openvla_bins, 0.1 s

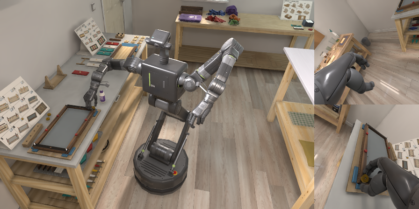R -463 17 1686, -2 78 62, -48 54 -69, 32, tips 15 23 124, 24 70 125, 6 70 125, -10 40 65, -22 40 59. L 211 99 1253, -2 78 62, 75 -40 52, 46, tips 15 -16 124, 24 -77 125, 6 -77 125, -10 -40 66, -22 -39 60. Base. Camera 1119, 1 -79 -62

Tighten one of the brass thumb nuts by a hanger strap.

128 128 128 129 99 106 84 128 128 128 128 128 128 128 128 128 128 128 128 128 128 128 128 128 128 128 128 128 122 128 128 128 128 128 128 128 128 128 128 128 128 128 128 128 128 128 128
